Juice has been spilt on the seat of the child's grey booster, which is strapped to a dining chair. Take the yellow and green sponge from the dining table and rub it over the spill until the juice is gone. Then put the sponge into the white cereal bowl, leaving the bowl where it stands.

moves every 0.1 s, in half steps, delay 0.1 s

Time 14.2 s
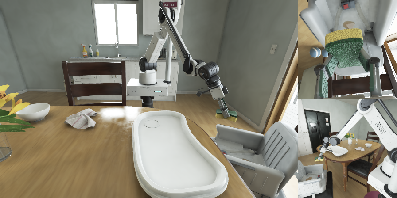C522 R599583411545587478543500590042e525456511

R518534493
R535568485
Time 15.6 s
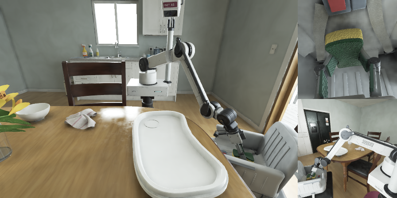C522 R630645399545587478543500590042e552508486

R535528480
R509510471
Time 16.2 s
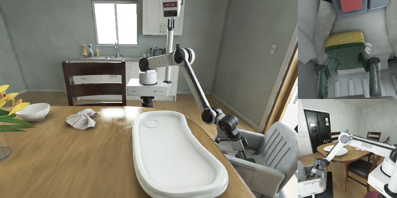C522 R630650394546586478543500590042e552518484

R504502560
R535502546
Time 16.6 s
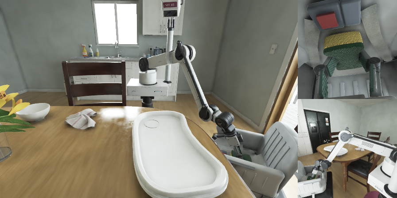C522 R631650402545587478543501590042e553513486

R524502452
R490502443
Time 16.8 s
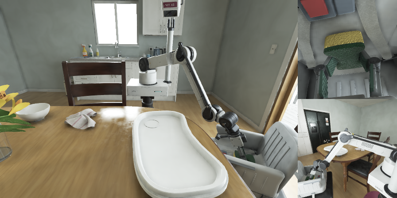C522 R635650400545587478543500590042e555515487

R462502454
R449500484
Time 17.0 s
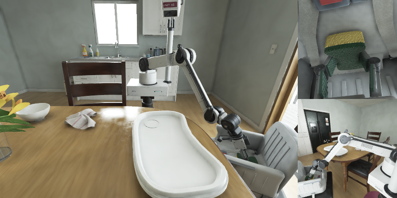C522 R634650395545587479543500590042e554518485

R452502518
R477502547
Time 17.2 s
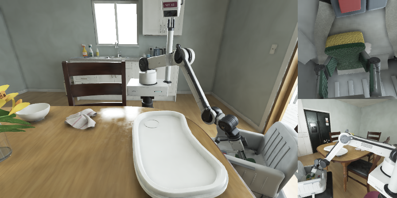C522 R630650394546586478543500590042e552518484

R506502559
R537502545
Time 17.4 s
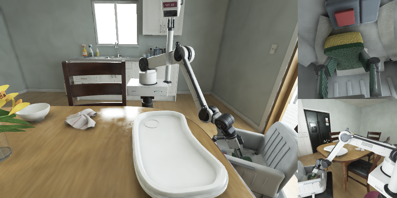C522 R628650399545586478543501590042e551514484

R551500519
R544502480
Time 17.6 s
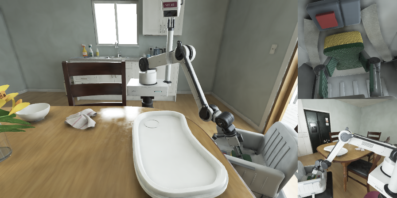C522 R632650402545587478543501590042e553513486

R524502452
R491502444
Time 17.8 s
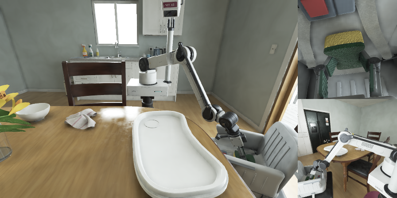C522 R635650400545587478543500590042e555515487

R462502451
R447500482
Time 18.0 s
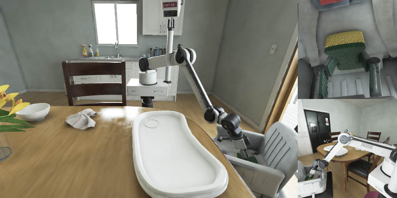C522 R635650396545587479543500590042e554518485

R451502517
R477502549
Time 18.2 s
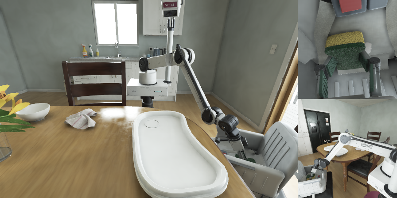C522 R630650394546586478543500590042e552518483

R504502560
R537502545
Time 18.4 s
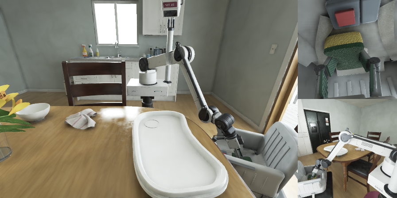C522 R628650399545586478543501590042e551514484

R553500518
R544502480
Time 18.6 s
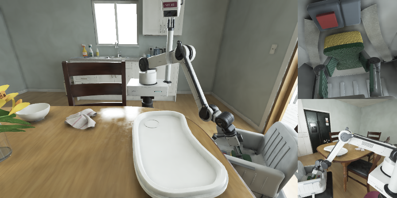C522 R631650402545587478543501590042e553513486

R526496456
R502472463
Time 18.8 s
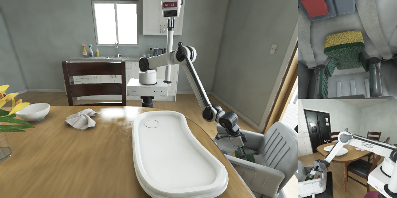C522 R635650400545587478543500590042e555515486

R483442486
R463406509
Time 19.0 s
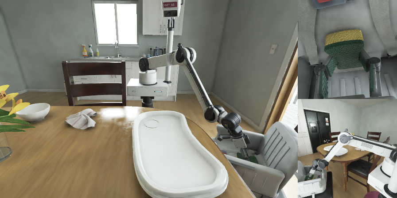C522 R635648397545587479543500590042e555516486

R449384521
R440374526
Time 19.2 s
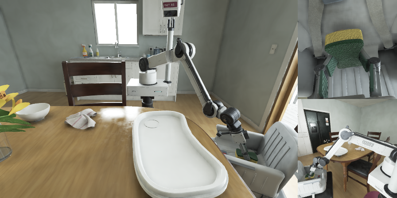C522 R632639398545587478543500590042e553509487

R437374531
R433376532
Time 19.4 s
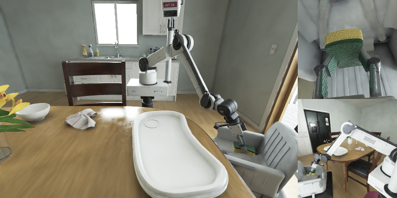C522 R626627401545587478543500590042e549497489

R433376532
R431376531
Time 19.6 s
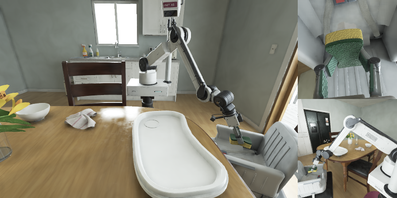C522 R620616404545587478543500590042e544486493

R434378531
R434382531
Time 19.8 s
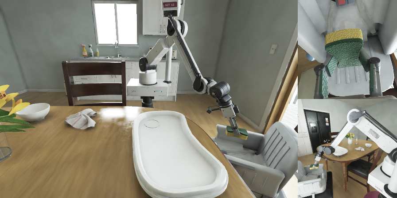C522 R614605407545587478543500590042e539475498

R438390530
R452412524
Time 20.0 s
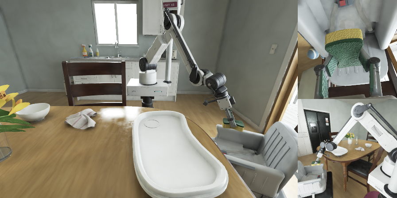C522 R608594409545587478543500590042e534466503

R468440515
R482468507
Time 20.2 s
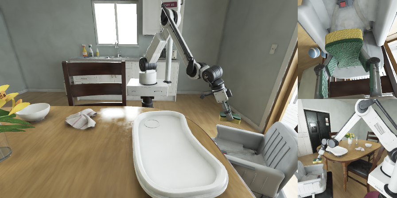C522 R604586412545587478543500590042e529459509

hold
hold
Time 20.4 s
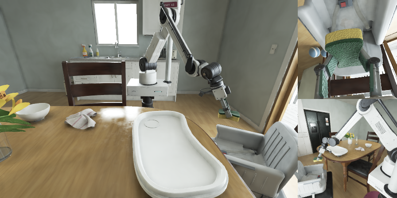C522 R603584412545587478543500590042e527457511

hold
hold
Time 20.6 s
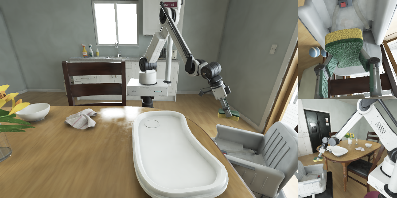C522 R603583412545587478543500590042e527456511

hold
R488488505500502500500
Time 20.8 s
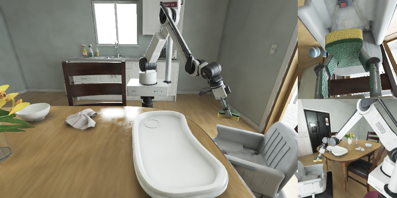C522 R603583412545587478543500590042e527456511

R472474511500504500500
R439452519500508500500
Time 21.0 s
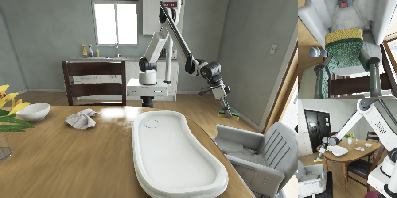C522 R602583413545587478544500590042e527456512

R410440525501512502500
R382438526501518502500
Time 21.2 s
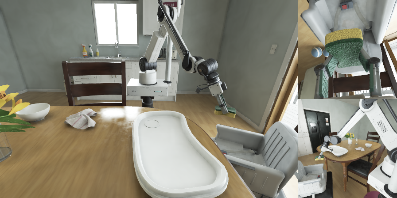C522 R596578415544587477546500589042e524453515

R365444525501524502500
R356456517501530502500
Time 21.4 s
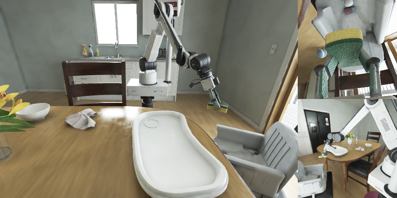C522 R585572417542587475551500586042e518447520

R352468513503534503500
R349480507503536503500
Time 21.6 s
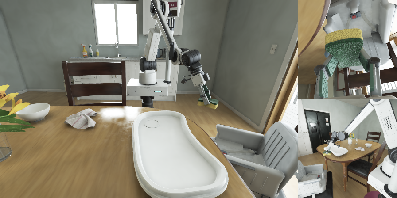C522 R572568419540587471559500581042e512442527

R348488505503538503500
R345494502500540503500
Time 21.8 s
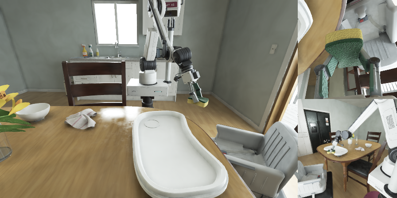C522 R558567420536588468568499574042e507439531

R347498501500542503500
R347500498501542502500
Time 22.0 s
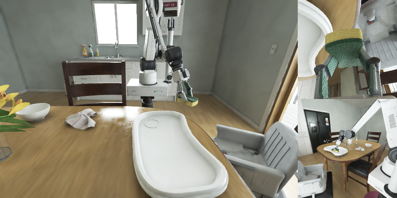C522 R544566420531588464576500565042e502437535

R346502500501542502500
R346502500501544502500
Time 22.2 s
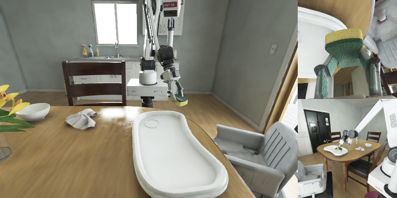C522 R531566420526588460584499554042e499436538

R346502500501544502500
R346500500501544502500
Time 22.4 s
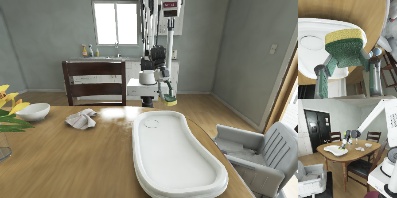C522 R517566421521588458591499543042e496435540

R344500498500544503500
R344500498500546503500
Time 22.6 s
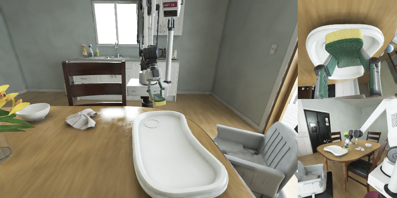C522 R503566421515588456595499530042e493434542

R344500498500546503500
R346500500501546502500
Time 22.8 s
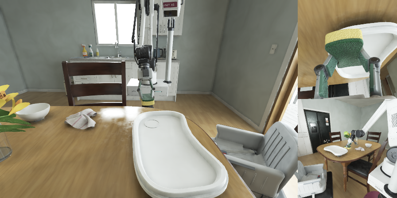C522 R489566421508588454599499516042e490434543

R346500500501544502500
R343500499500544503500
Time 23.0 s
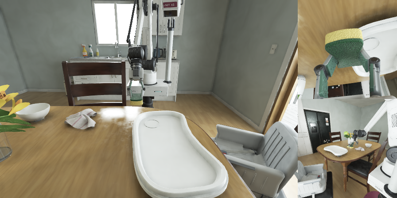C522 R475566421502588453600499502042e488434543

R343502499498544501500
R343500499498542501500
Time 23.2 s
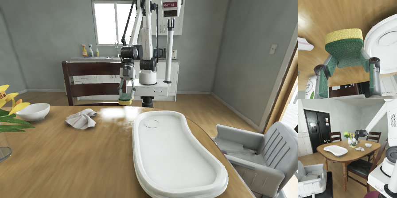C522 R461566422495588454599499489042e485434543

R344500498498540501500
R346500500500536503500
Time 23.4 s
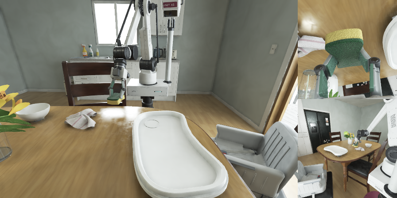C522 R447566422490588454597499477042e482435542

R346500500498534504500
R346502500498530504500
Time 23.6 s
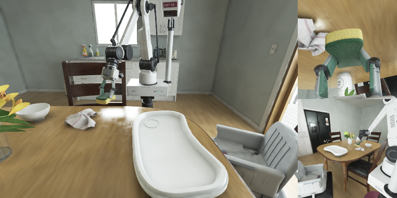C522 R433566422485588455594499466042e479436540

R346500500497528503500
R344500498498524501500
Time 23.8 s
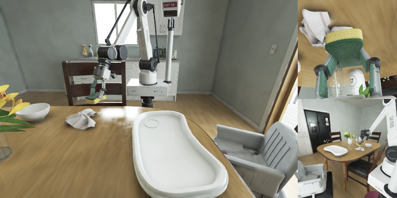C522 R419566423480588456591500458042e475437538

R346500500498524501500
R346500500500522503500
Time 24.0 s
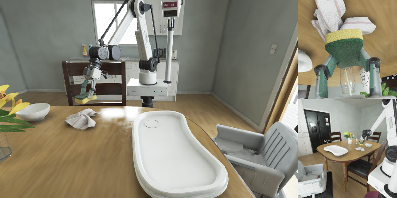C522 R405566423477587457587499451042e470439535

R346500500498522504500
R346500500498520504500
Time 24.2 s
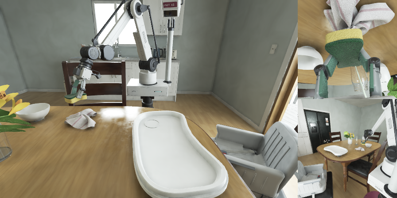C522 R392566423474587459584500445042e465441533

R345500502497520503500
R347502501497518503500
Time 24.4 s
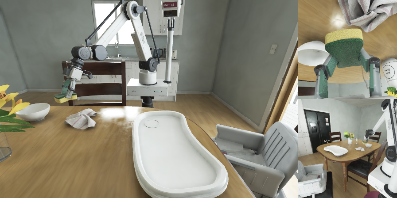C522 R378566423470587460580500440042e460444531

R347506501497518503500
R352512501498516504500
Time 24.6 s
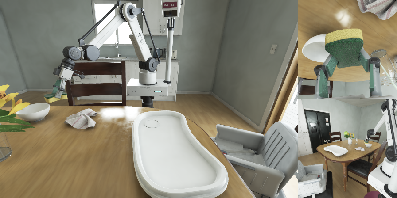C522 R364566424468586461577500436042e454447529

R362518503498516504500
R392518504498512504500
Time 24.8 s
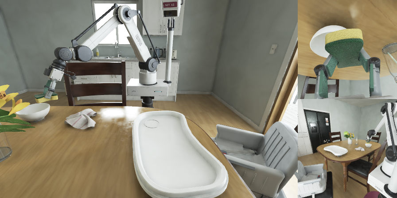C522 R351568424465586463573500432042e447451526

R425516502497508503500
R462508502
